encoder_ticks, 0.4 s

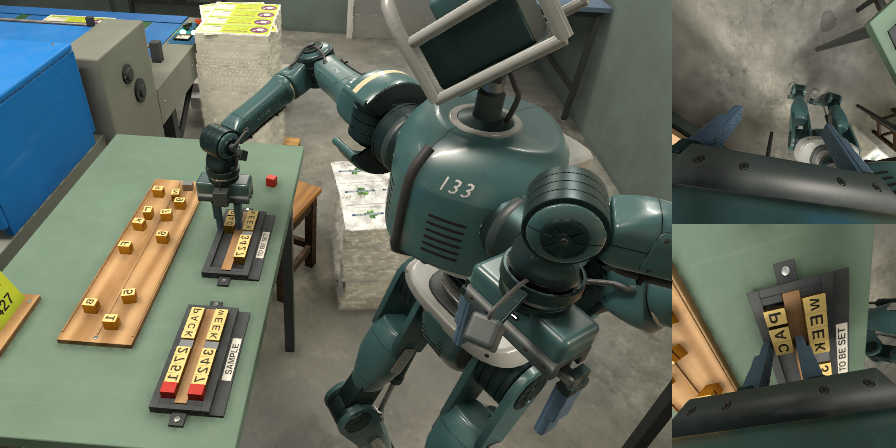R joints 101 102 -120 123 -102 75 -34, 278 -442 911, 0 0 -100, -83 56 1, 32. L joints 17 119 22 138 -42 92 -129, 223 273 1192, 0 0 -100, 0 -100 0, 110. Torso joints 444. Base. Camera 548 459 1639, -41 -67 -62, -87 50 4
3193,3211,687,3442,884,2905,1664,32,2239,3405,2295,3622,1569,3093,576,110,444,0,0,2048

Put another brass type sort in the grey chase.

3206,3210,734,3437,918,2955,1654,32,2238,3405,2295,3622,1569,3093,576,110,444,0,0,2048
